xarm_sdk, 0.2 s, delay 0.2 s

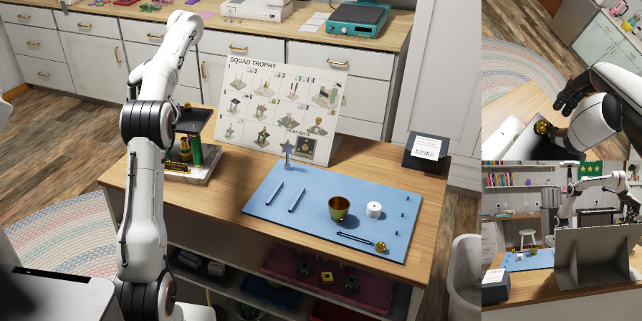R 652 187 978, 0 0 -100, -10 100 0, 31, tips 22 41 177, 34 93 178, 9 93 178, -14 57 93, -30 55 85. Base. Camera -438 -347 1650, 78 19 -59, 20 -98 -5
arm.set_servo_cartesian([651.6, 187.5, 978.1, -179.7, -0.2, -174.4])
arm.set_gripper_position(195)
arm.move_thumb(21.7, 40.6, 176.7)
arm.move_index(33.8, 93.2, 177.5)
arm.move_middle(8.6, 93.3, 178.3)
arm.move_ring(-13.8, 56.8, 93.4)
arm.move_little(-30.1, 55.1, 84.8)
base.move(0.0, 0.0, 0.0)

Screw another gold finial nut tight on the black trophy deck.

arm.set_servo_cartesian([630.5, 158.1, 979.6, -179.8, 0.0, -174.4])
arm.set_gripper_position(198)
arm.move_thumb(21.7, 40.1, 176.9)
arm.move_ring(-13.8, 57.0, 93.4)
arm.move_little(-29.8, 55.1, 84.8)
base.move(0.0, -0.2, 0.0)
